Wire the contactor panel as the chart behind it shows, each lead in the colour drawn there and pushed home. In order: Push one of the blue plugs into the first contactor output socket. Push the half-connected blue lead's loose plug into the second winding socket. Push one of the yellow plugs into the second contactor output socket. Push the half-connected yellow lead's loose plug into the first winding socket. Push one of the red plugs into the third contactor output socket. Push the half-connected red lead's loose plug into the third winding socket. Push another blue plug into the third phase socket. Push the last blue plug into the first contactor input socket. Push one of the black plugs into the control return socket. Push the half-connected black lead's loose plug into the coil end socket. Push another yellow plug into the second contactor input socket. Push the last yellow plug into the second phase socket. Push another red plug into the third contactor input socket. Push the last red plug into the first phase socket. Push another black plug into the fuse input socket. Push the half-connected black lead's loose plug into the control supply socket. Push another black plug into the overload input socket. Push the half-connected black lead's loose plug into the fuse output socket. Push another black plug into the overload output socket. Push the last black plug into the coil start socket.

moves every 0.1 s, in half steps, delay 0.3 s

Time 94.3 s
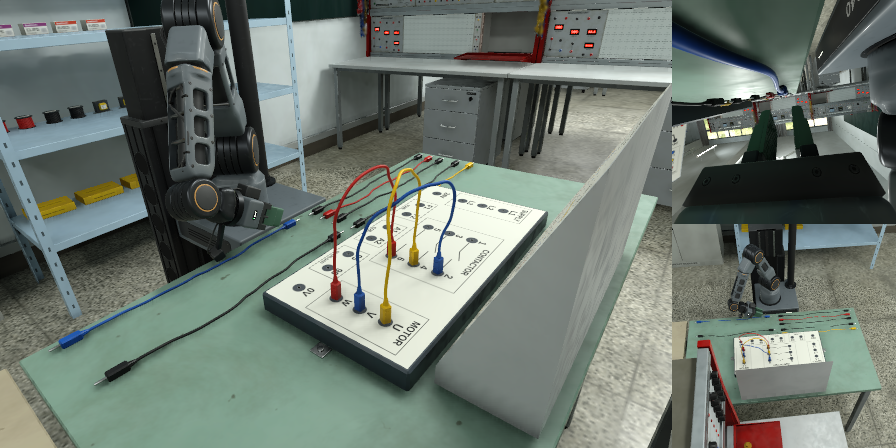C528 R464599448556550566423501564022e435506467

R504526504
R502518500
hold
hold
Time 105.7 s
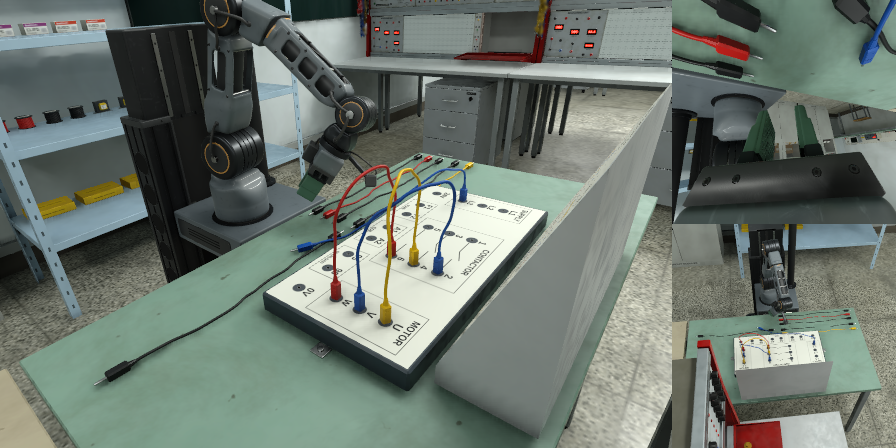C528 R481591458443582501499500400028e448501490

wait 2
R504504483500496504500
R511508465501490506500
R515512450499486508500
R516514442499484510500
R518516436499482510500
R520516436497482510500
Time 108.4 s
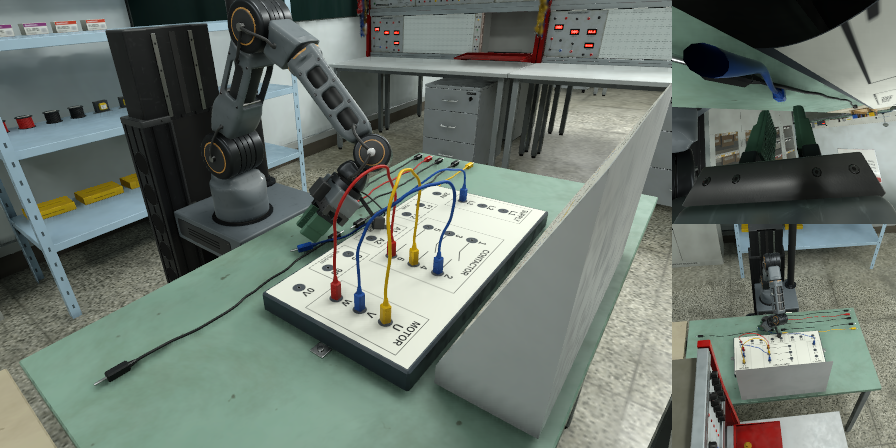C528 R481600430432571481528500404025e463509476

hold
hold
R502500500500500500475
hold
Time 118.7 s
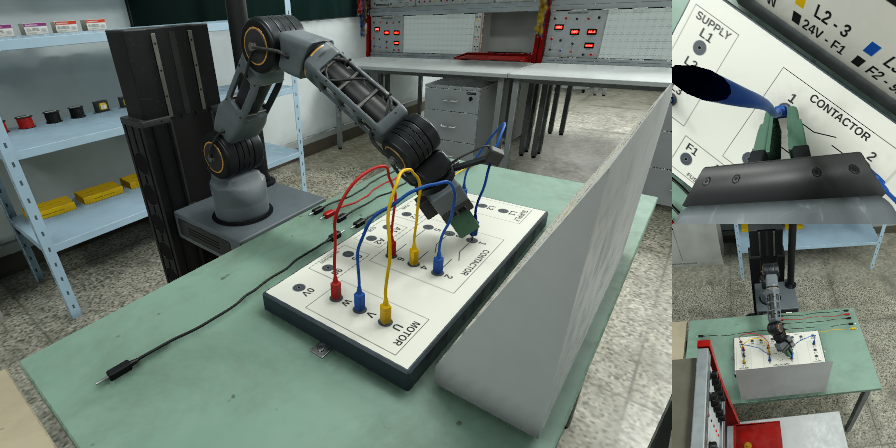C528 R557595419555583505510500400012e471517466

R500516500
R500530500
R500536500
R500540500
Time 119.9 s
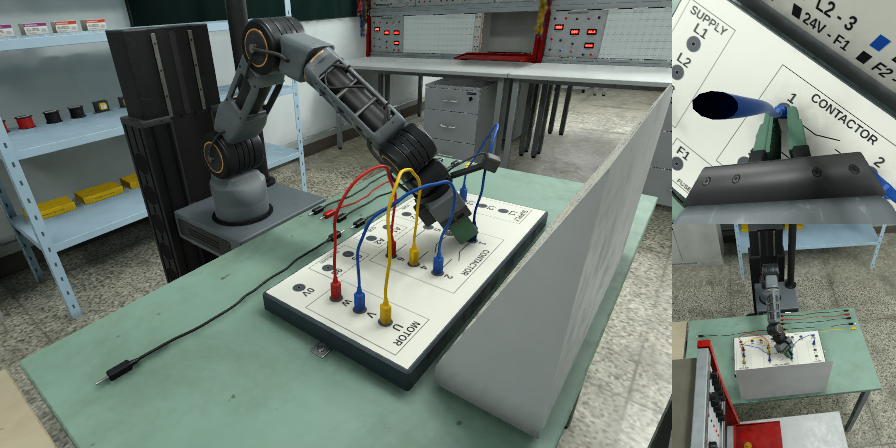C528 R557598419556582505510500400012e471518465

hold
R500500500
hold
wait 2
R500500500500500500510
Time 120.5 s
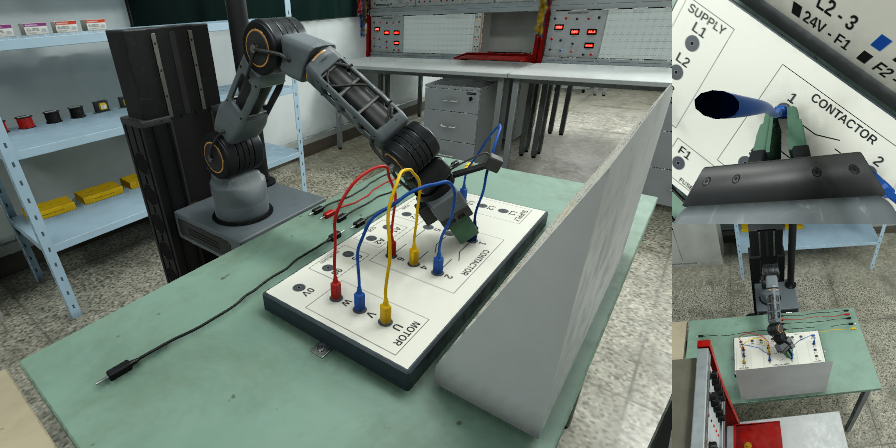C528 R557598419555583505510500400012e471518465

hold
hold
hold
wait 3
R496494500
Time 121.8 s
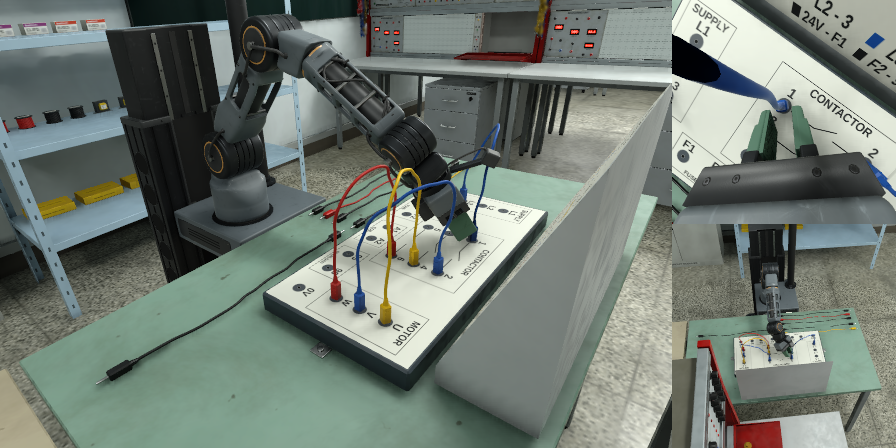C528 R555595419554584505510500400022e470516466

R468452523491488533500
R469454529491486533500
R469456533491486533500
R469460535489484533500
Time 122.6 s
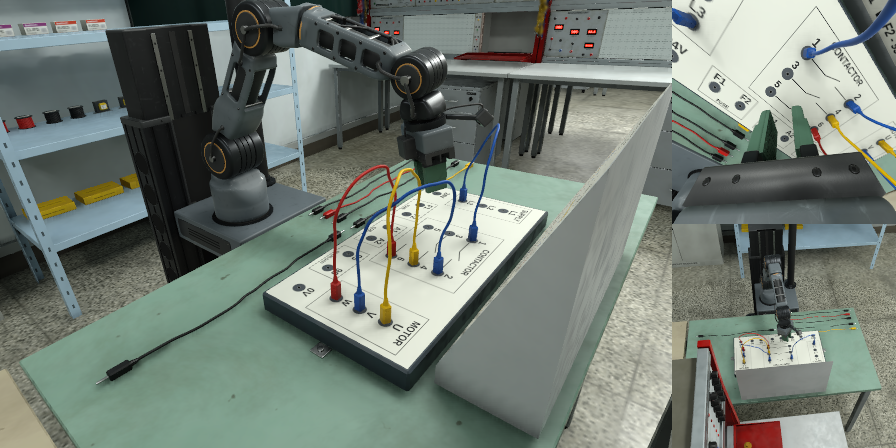C528 R542577427516599500526496404022e465510476

R468506543485484530500
R470516545483486530500
R470522545483486530500
R470528543483486528500
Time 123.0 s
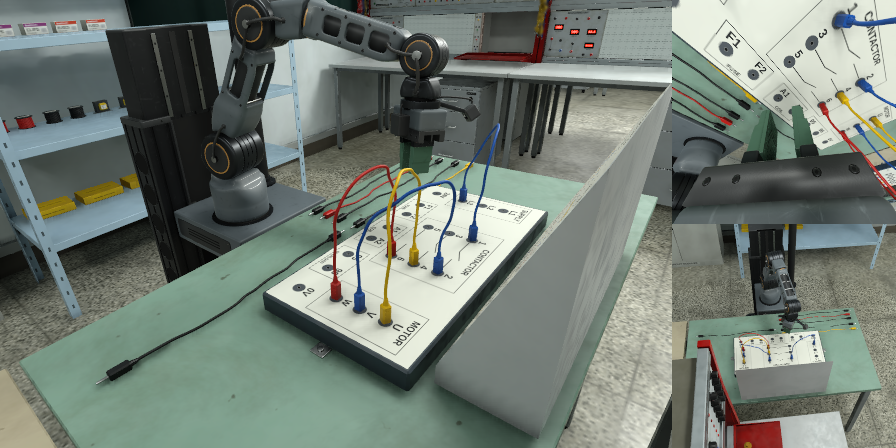C528 R534573438490599489540494408022e464508482

R472532541481486526500
R474536541481486526500
R476540539481486526500
R475540535479486526500
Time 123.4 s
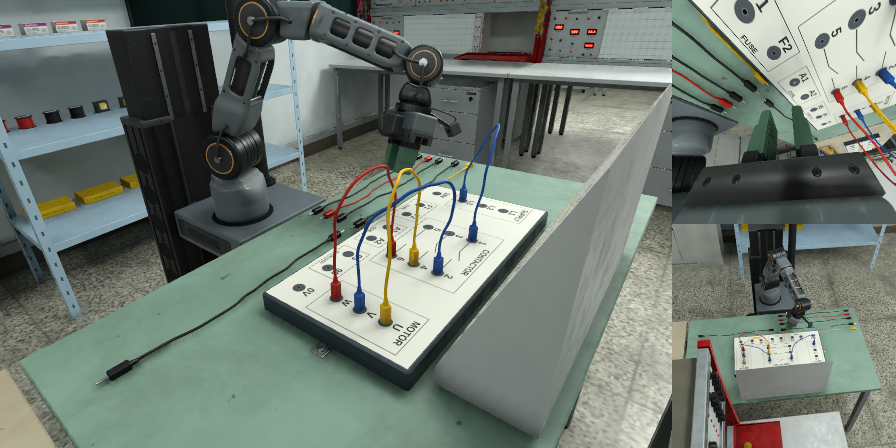C528 R528577447473593476550492414022e464507487

R477540532478488524500
R481540532478488522500
R483536528476486523500
R484532522478488520500
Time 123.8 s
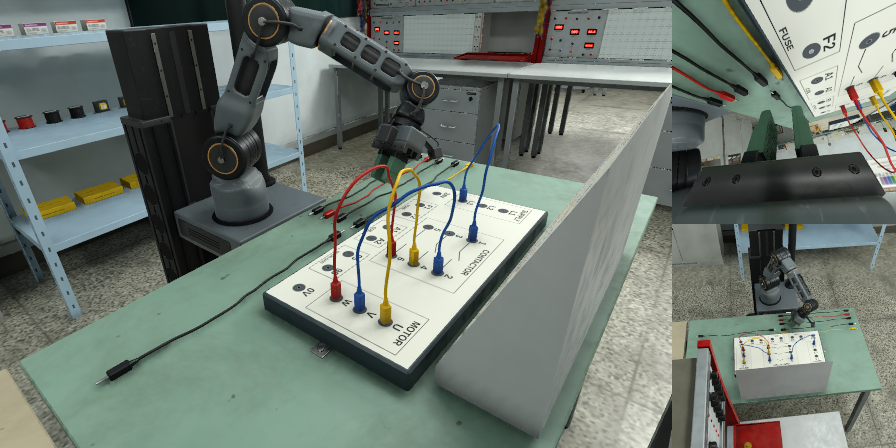C528 R521586456458579455562489422022e468508492

R486530518480490518500
R489524513482492516500
R493518509485492512500
R496510504490496505500
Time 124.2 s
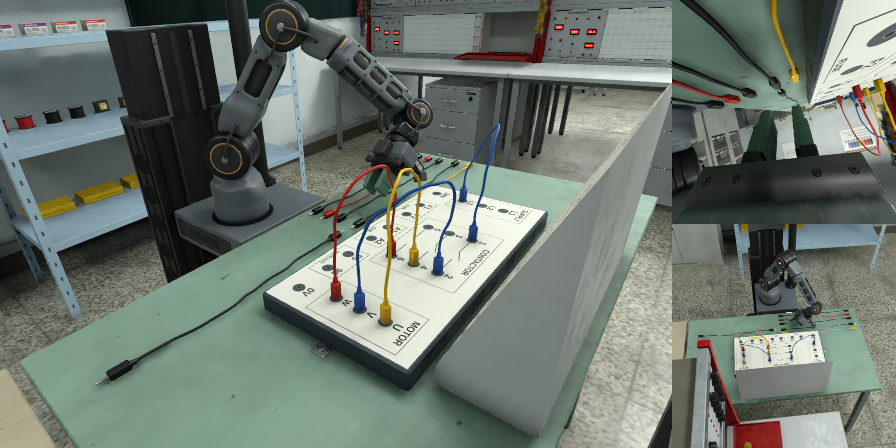C528 R517594462451562438571487431022e474511496

hold
R500502500500500500500
hold
hold
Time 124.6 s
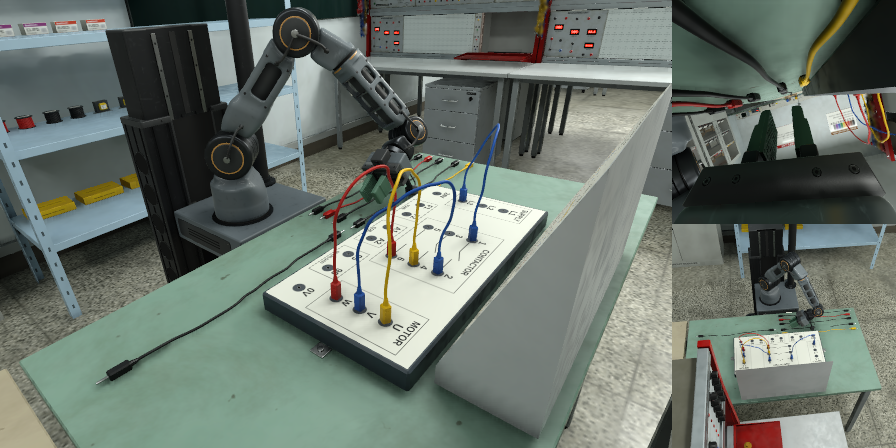C528 R515598464450550430576486436022e479514499

hold
hold
R491502487
R479504474
R468504461
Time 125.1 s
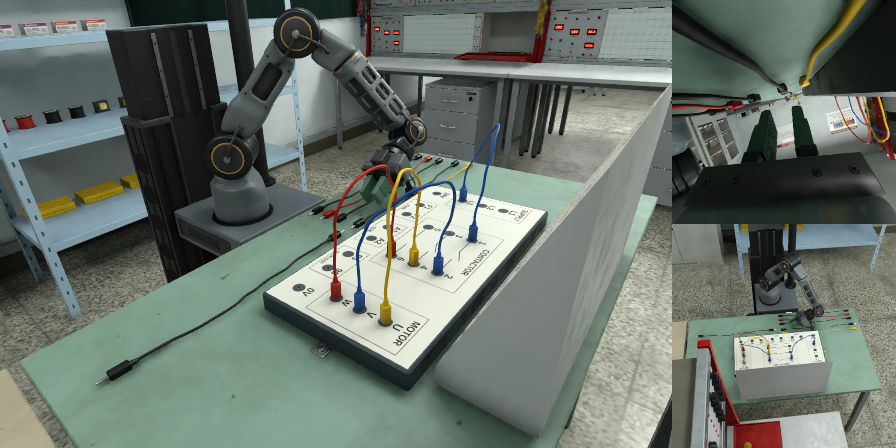C528 R515598465450550429576486436022e479514499

R463508455
R475518466
R490526483
R499526494
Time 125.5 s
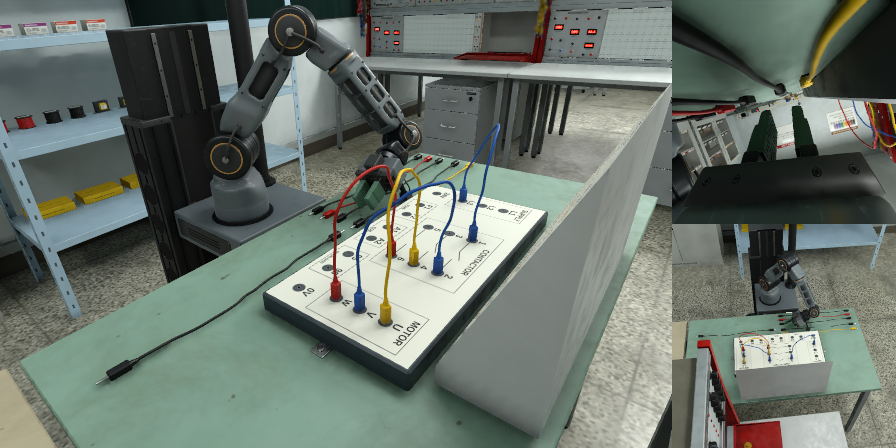C528 R510599458450550429576486436022e477513496

R502518498
R502510500
hold
hold
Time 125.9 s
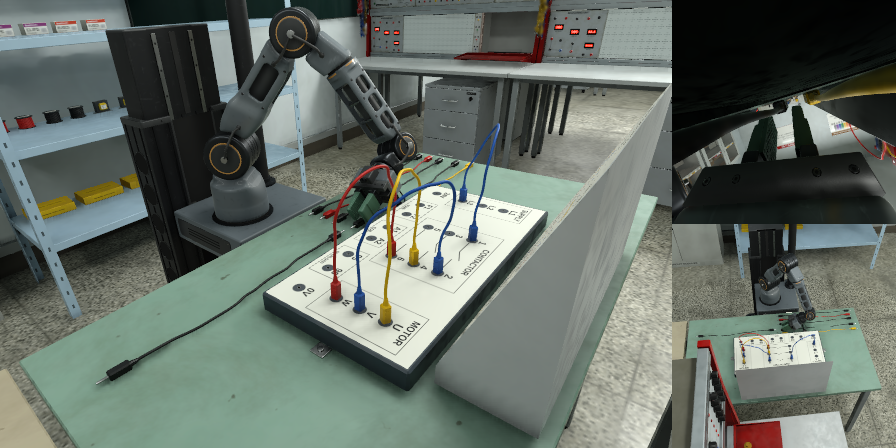C528 R508605454450550429576486436022e479514494

R500500500500500500478
hold
hold
hold
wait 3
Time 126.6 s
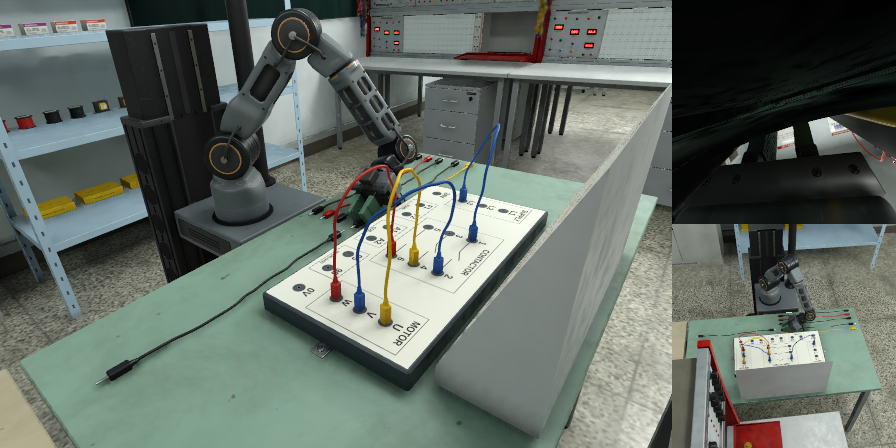C528 R508605454450550429576486436019e480515494

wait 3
R498490500
R496480500502500500500
R492474501508504497500
R484470500511510493500
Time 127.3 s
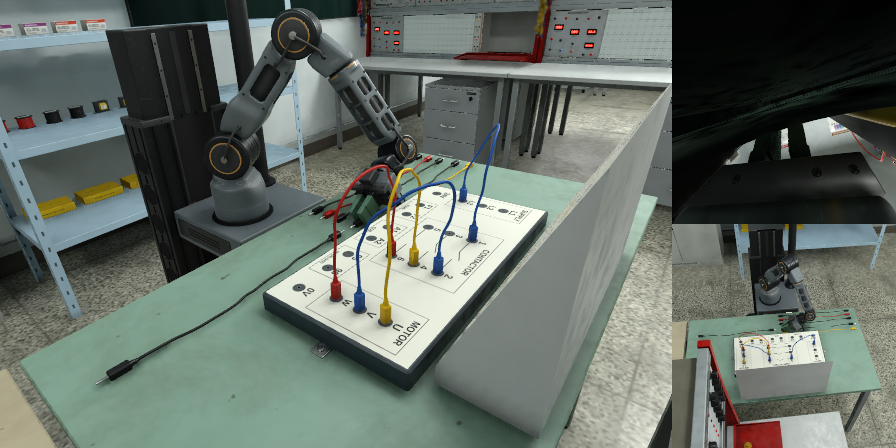C528 R508605454450550429576486436012e480515494

R469472495515516486500
R455476490518520484500
R442478484520520482500
R434480481520522480500
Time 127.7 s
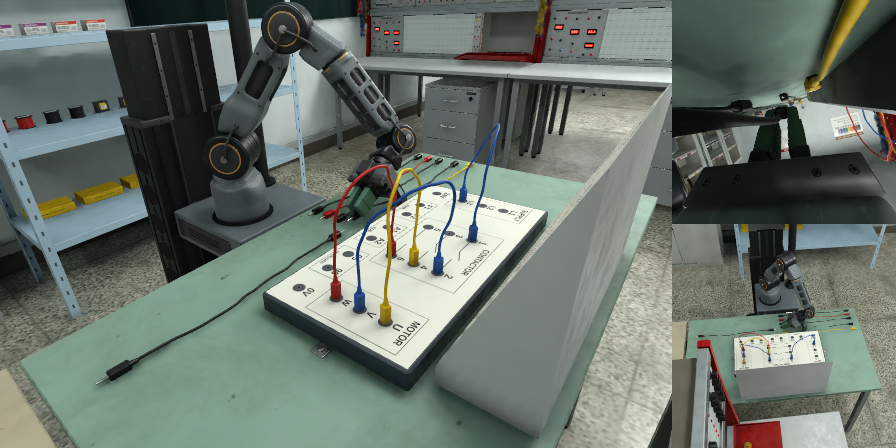C528 R506600454449554433573487433012e474511494

R425484475518524480500
R421486470516522480500
R416488466516522478500
R414490464514524478500
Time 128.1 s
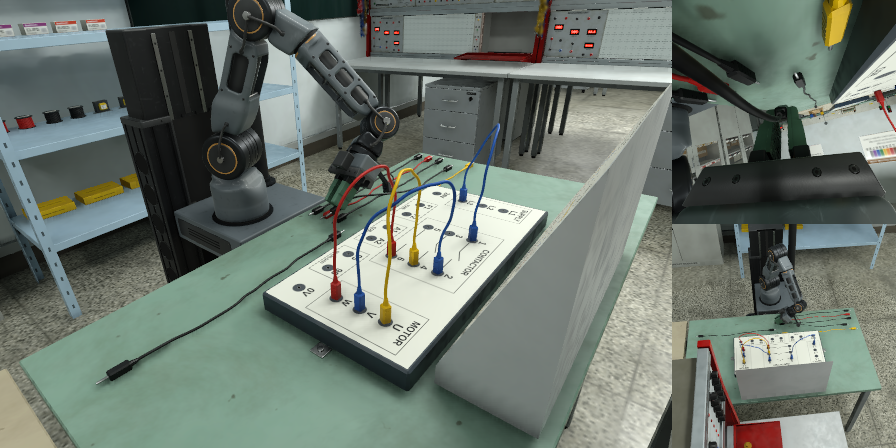C528 R494595451449570451560489421012e458504492

R414490460512524479500
R415490458512522477500
R417492456510522477500
R423494451510524477500
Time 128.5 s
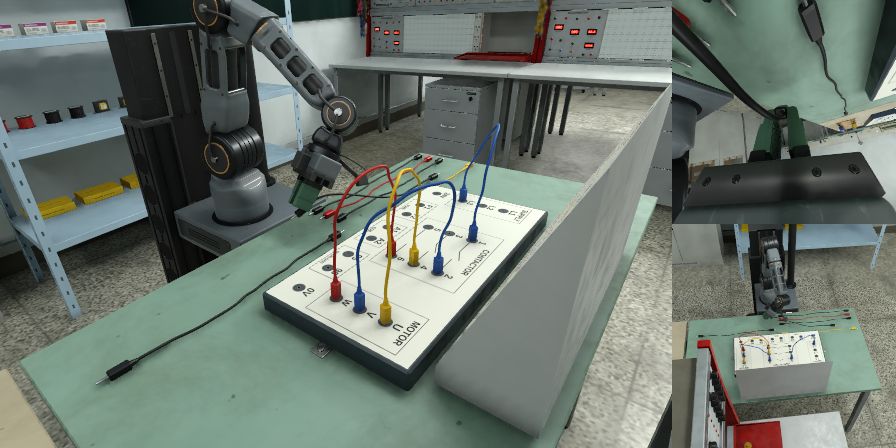C528 R476592443455584469543491410012e440500494

R429494449508524475500
R436494448506524475500
R448494447506522475500
R460496444506522475500
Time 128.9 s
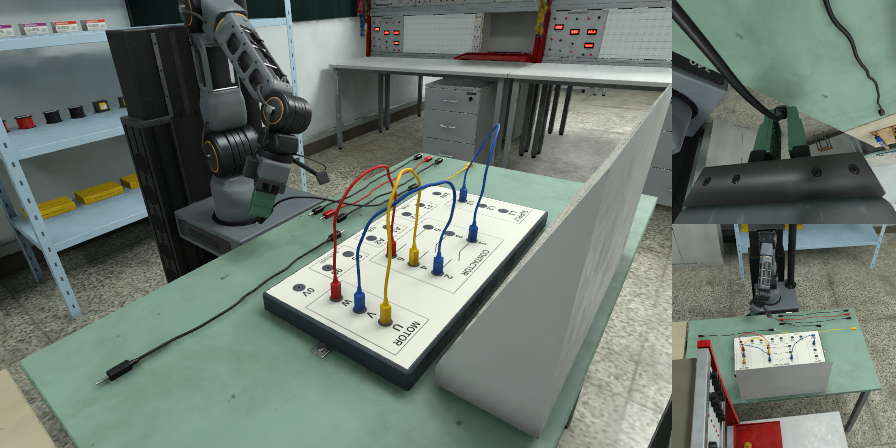C528 R457591433467593484525493403012e432500501

R474496444503524474500
R490496445501524474500
R511496445499524474500
R529498445499524474500
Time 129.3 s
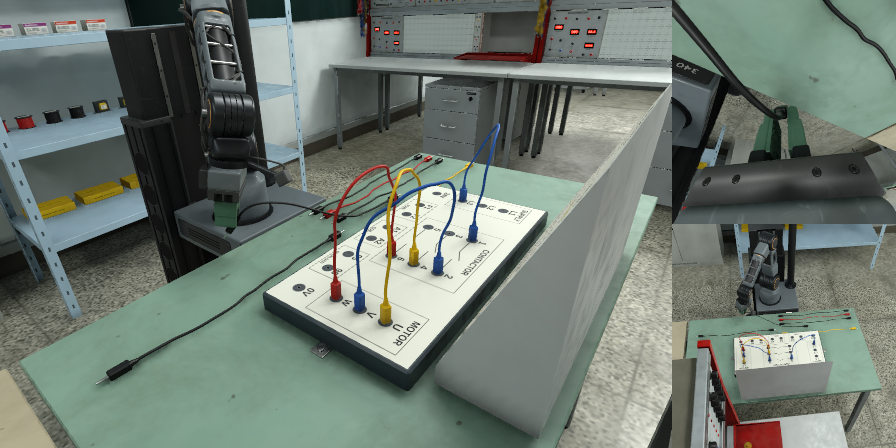C528 R446590423482598492508494401012e434500497

R547498447499524472500
R559496448497526472500
R569496449493526473500
R574498452493524473500
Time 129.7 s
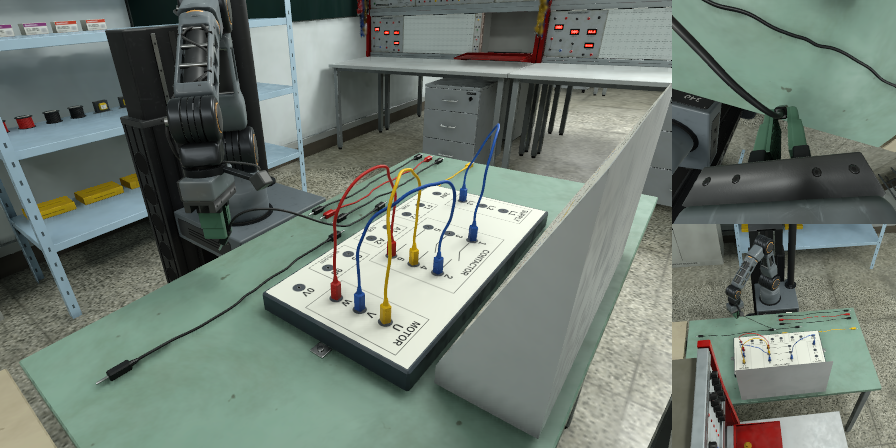C528 R447589409504600495486496401012e435501487

R574500456493524473500
R572500459491524475500
R567500465489524475500
R559502470490524477500
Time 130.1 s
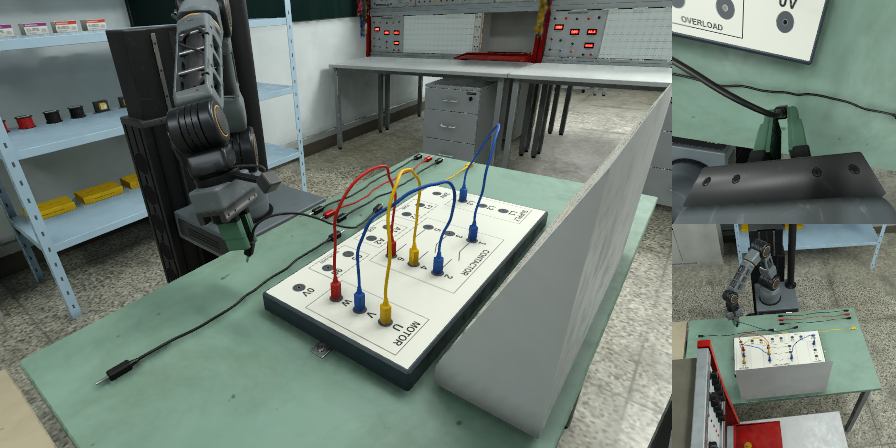C528 R462588398523597490467498406012e437502479

R544504479490520481500
R531506487490516485500
R516504494495508490500
hold
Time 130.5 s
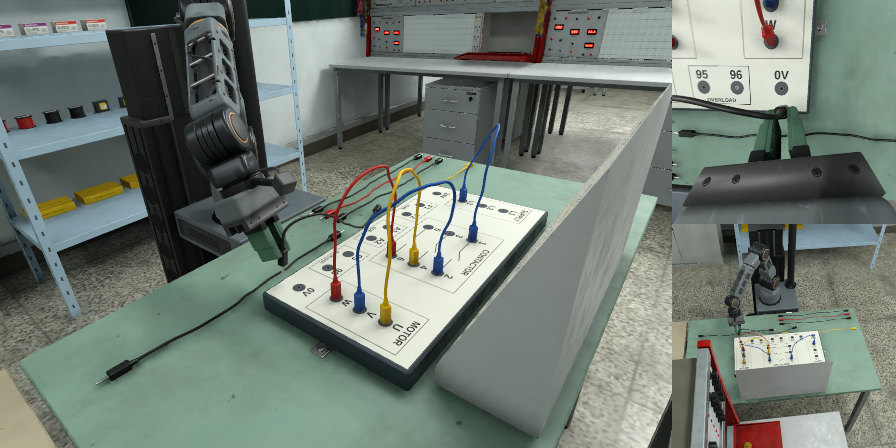C528 R475588391536591479452499413012e439504474

R500500500500500500500
hold
hold
hold
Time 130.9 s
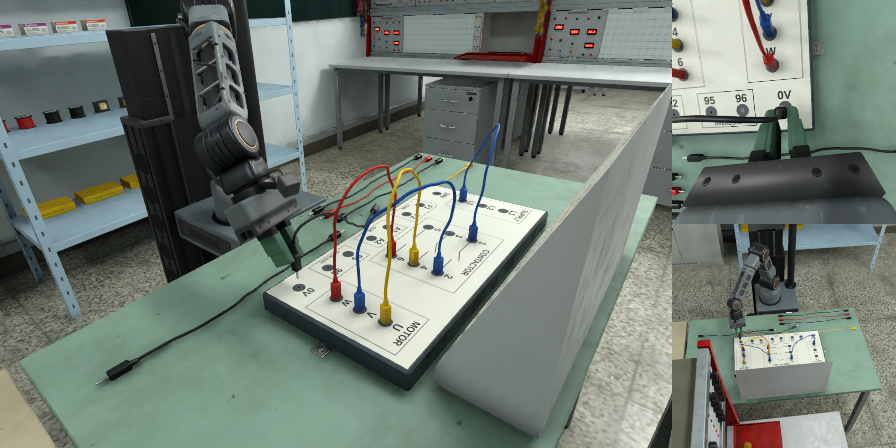C528 R480589388542586471443500418012e440504474

hold
R500510500
R500520500
R500522500
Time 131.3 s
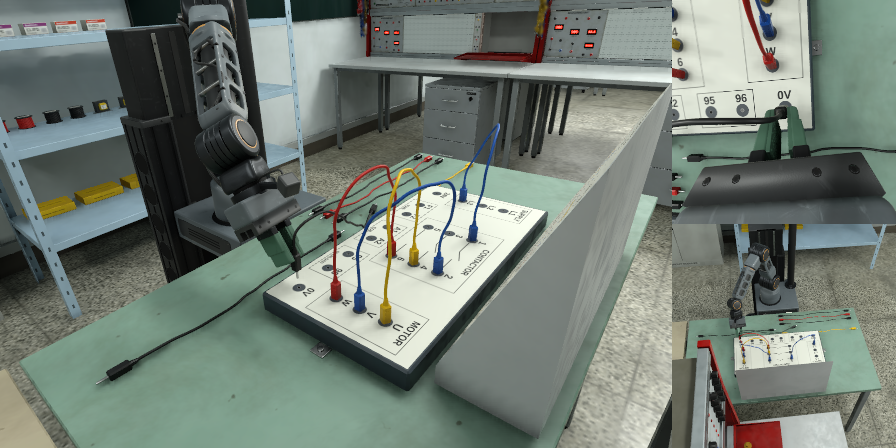C528 R480589388542586471443500418012e440504474

R500516502
R500514500
R500514500
hold
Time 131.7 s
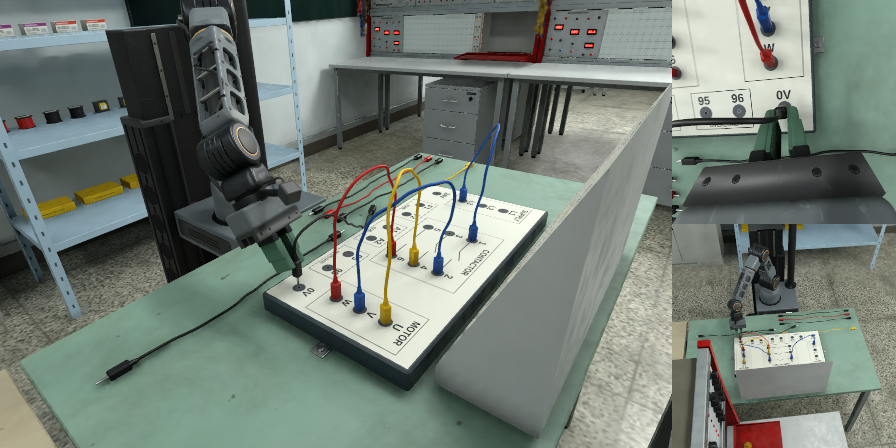C528 R480593388542586471443500418012e440505472

hold
hold
R498516500
R498530500
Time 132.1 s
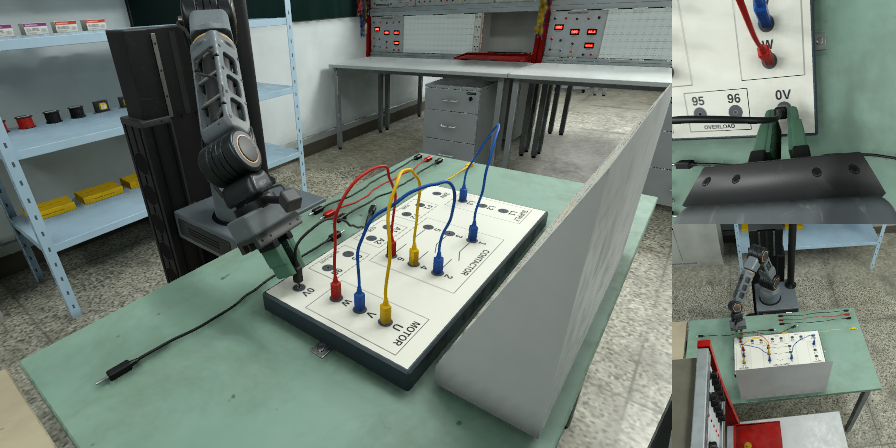C528 R480595388542586471443500418012e441505471

R500538500
R500540500
R500536500
hold
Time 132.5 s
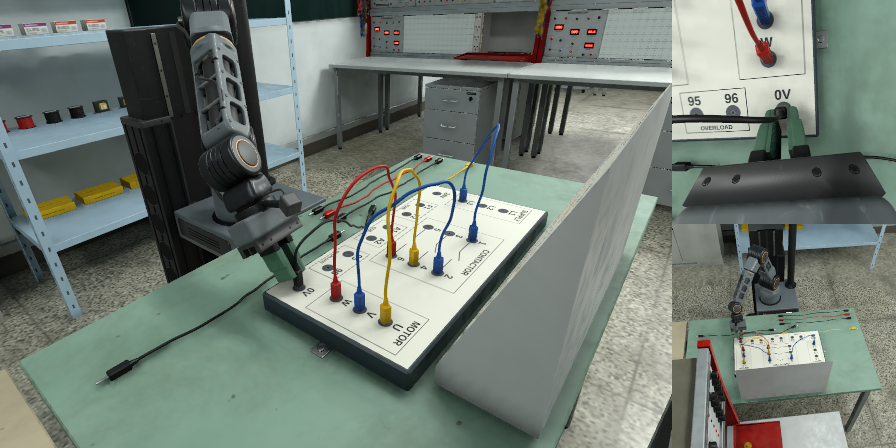C528 R480597388543586471444500417012e441505470

R498518502
R498502500
R498496500
R500492500
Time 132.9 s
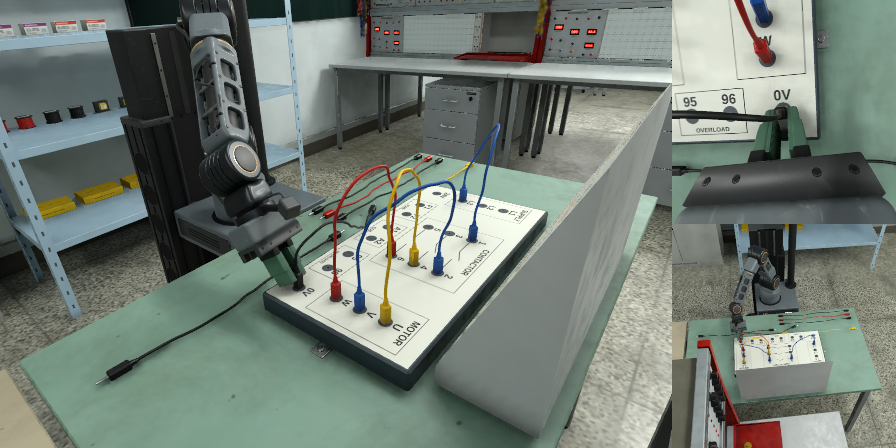C528 R480599388544584469443500418012e441506469

hold
R498492500
hold
hold
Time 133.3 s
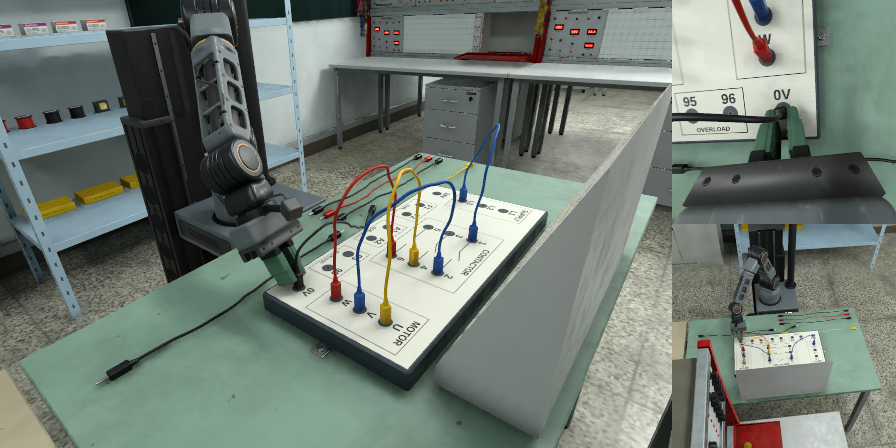C528 R480598388542586471443500418012e441506469

R500500500500500500500
hold
hold
hold
R500500500500500500510
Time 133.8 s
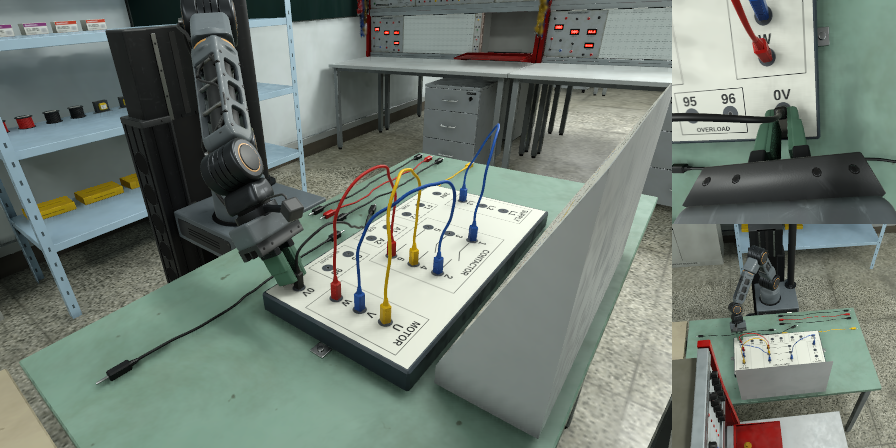C528 R480598388542586472444500417012e441506469

hold
hold
hold
hold
hold
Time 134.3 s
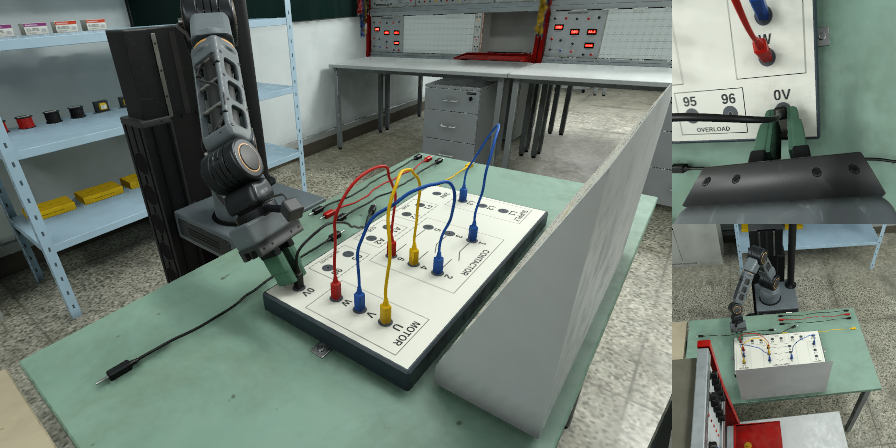C528 R480598388542586472444500417016e441506469

R498496502
R492486505
R487478509500502502500
R482472516505506506500
R480468522511512511500
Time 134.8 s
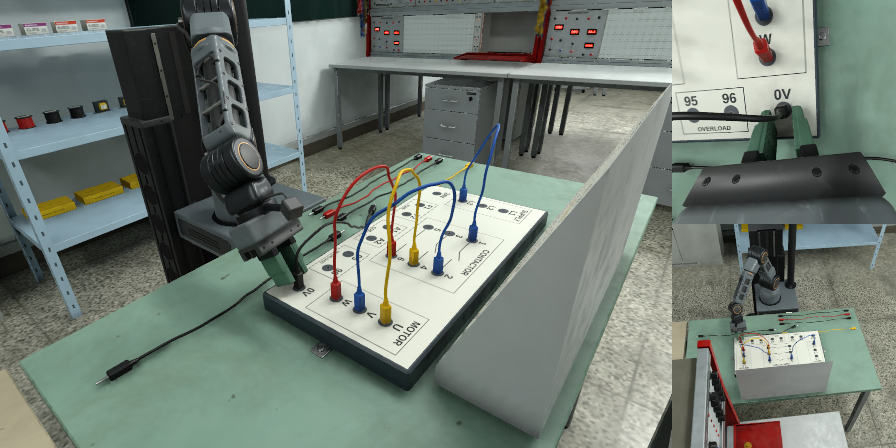C528 R480598388542586472444500417022e441506469

R481466526518518516500
R485464532520522518506
R487462535520524518500
R492464541522524518500
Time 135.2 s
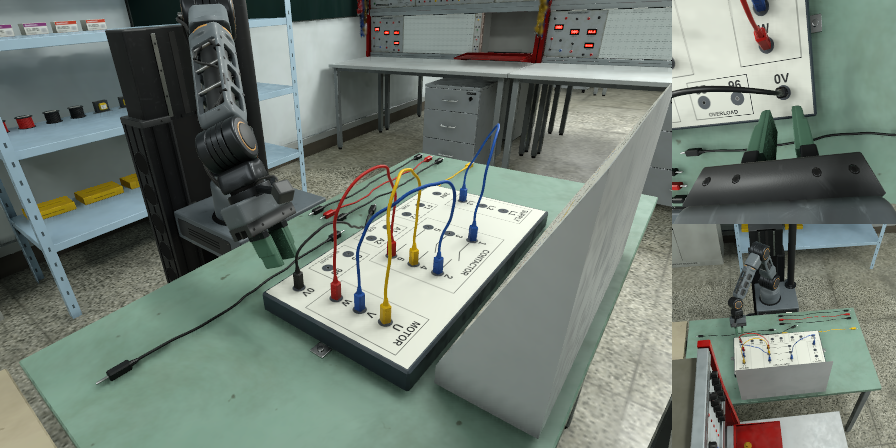C528 R476591392535590474438501421022e439503475

R497470547524524518500
R503476550524524516500
R511484553523524514500
R518492555525524514500
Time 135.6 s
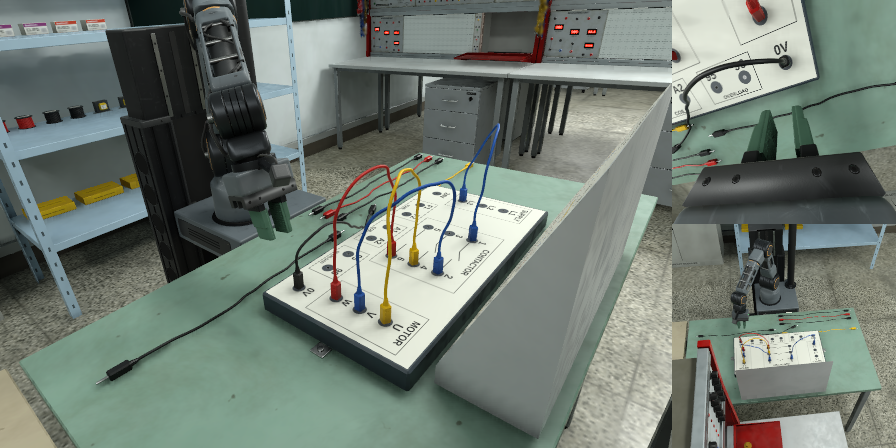C528 R474583401518597485425503434025e439502482

R522496556527524513500
R526502558527524511500
R530508559527524507500
R534512559527524507500
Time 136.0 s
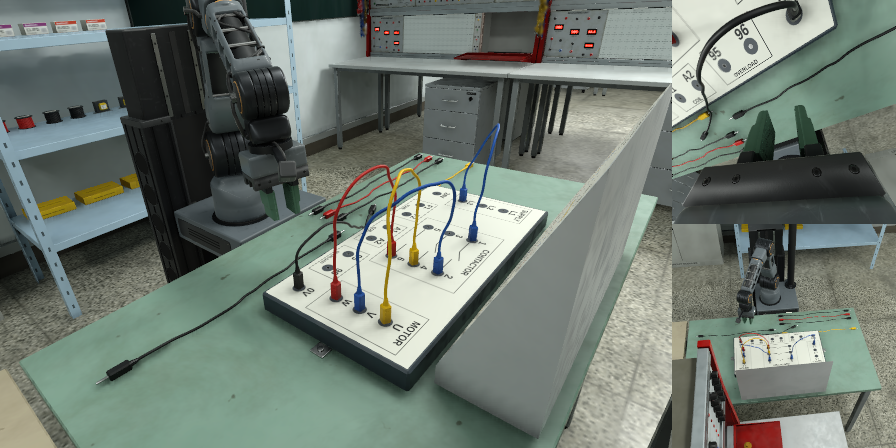C528 R476580413505600501413505450028e439501485

R538516558529522507500
R540518558529522505500
R540520558528522503500
R542522558528524501500
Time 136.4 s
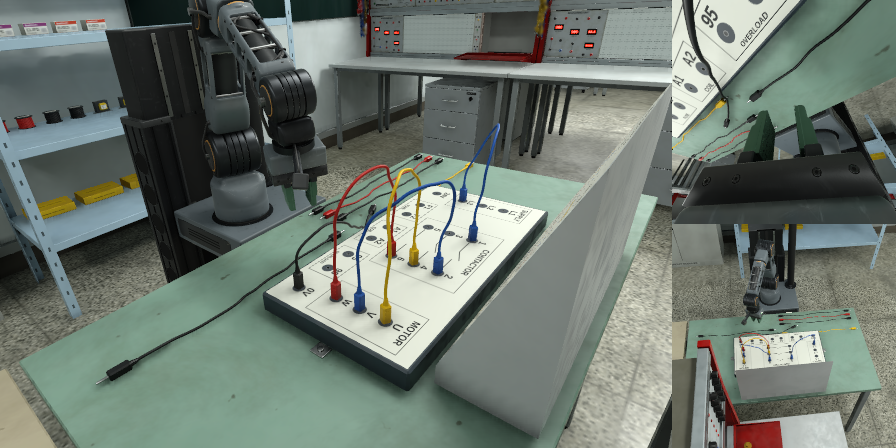C528 R483582426500598521405506468028e442501484

R544524556528524499500
R544522554528522499500
R543524552528522497500
R541524548528522495500
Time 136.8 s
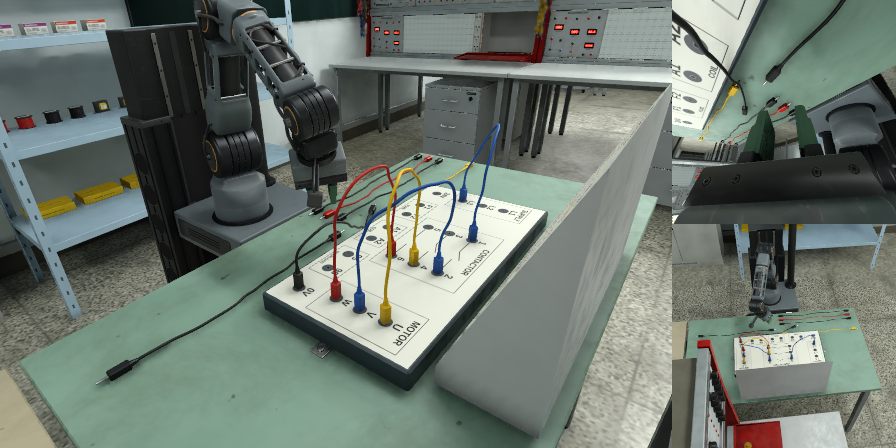C528 R491586438502592539402508484028e446503481

R539524546528522495500
R538522542527522493500
R536520539527522491500
R534518535525522491500
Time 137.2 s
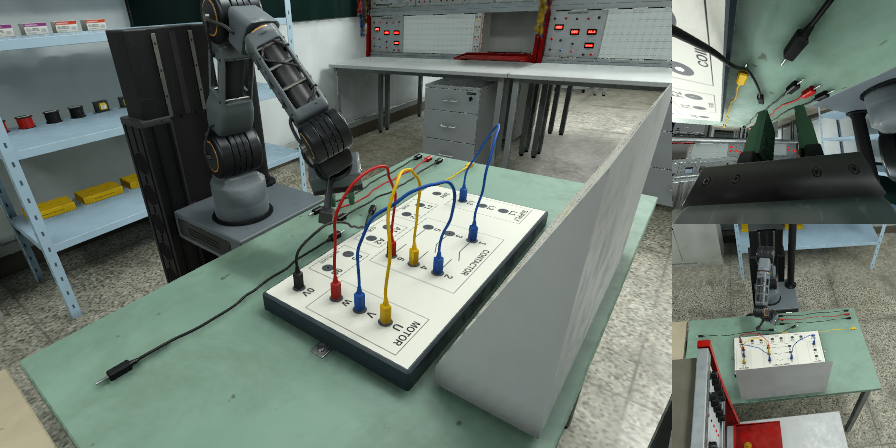C528 R501591449511582556401511503028e450504477

R529516529525522491500
R522516522523520492500
R516512515517516490500
R511508511511510493500
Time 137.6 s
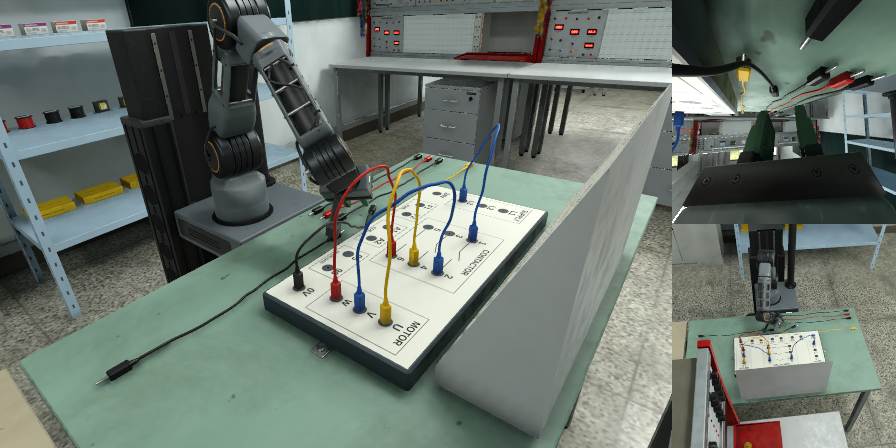C528 R509596459527566570404513525028e454507474

R505502506506504497500
R500500500502502500500
hold
R500500500
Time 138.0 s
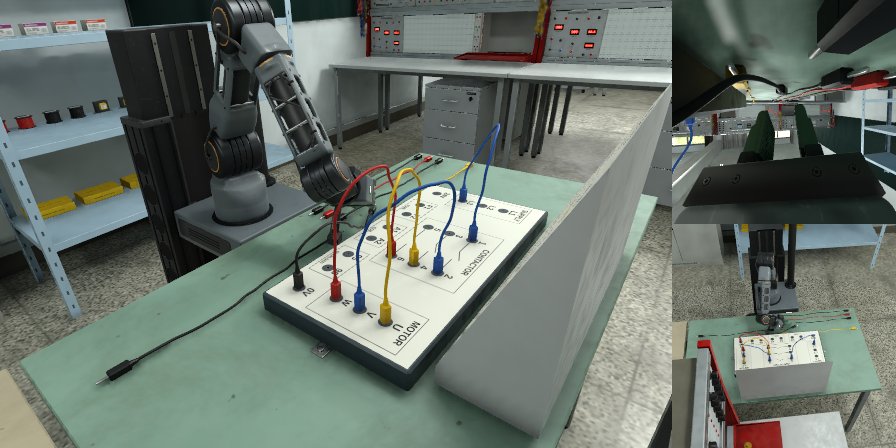C528 R513598462538556574408514536028e456508470

hold
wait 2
R503502512500496496493
R506504523497494492500
R512506535495490488500
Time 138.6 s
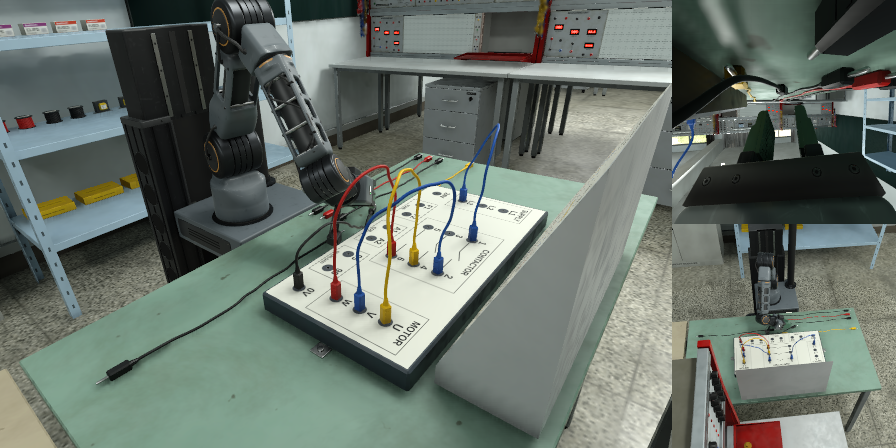C528 R513598462538555574408514537028e456509470

R514508541495488486500
R513518529497492490500
R509524511
R506524501
